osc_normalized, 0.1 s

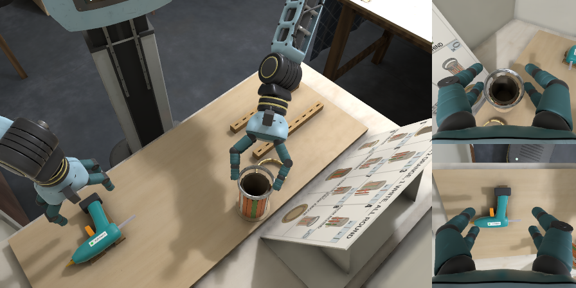R 487 -229 153, -14 5 -99, -25 97 8, 91, tips 19 -54 131, 19 53 131, -19 53 131, -19 -54 131. L 610 99 158, 64 -58 -50, -67 -74 0, 67, tips 19 42 131, 19 -42 131, -19 -44 131, -19 44 131. Base. Camera 893 -107 777, -52 23 -82, 43 90 -3

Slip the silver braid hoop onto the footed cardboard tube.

[0.000, 0.000, 0.000, 0.000, 0.000, 0.000, -0.63, 0.000, 0.000, 0.000, 0.000, 0.000, 0.000, 0.000, 0.000, 0.000, 0.000, 0.000, 0.000, 0.001, 0.000, -0.068, 0.000, 0.000, 0.000, -0.22, 0.000, 0.000, 0.000, 0.000, 0.000, 0.000, 0.000, 0.000, 0.000, 0.000, 0.000, 0.000, 0.000, 0.000, 0.000]
